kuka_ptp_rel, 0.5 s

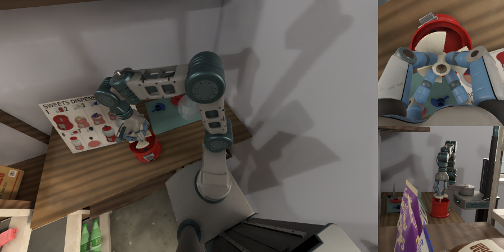R joints 29 -91 10 101 0 69 42, 377 237 181, 0 0 -100, 94 34 0, 25, tips 0 -22 158, 23 0 157, 0 22 158, -21 0 158. Torso joints 587. Base. Camera 5 135 707, 51 -22 -83, -39 -92 0

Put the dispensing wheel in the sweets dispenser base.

PTP_REL {A1 0.27, A2 -0.32, A3 0.81, A4 1.20, A5 0.05, A6 -2.00, A7 -0.51}
GRIP(10.8)
SET_middle({middle_x 0.0, middle_y 0.0, middle_z 0.9})
